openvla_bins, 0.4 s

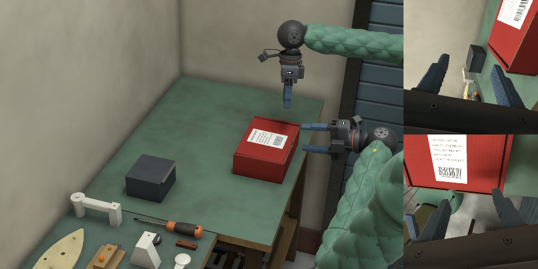R 266 -105 1836, -2 93 36, 10 -36 93, 60. L 301 9 1690, -93 -7 36, 13 85 50, 60. Camera 1902, 0 -84 -55

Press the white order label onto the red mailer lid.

done
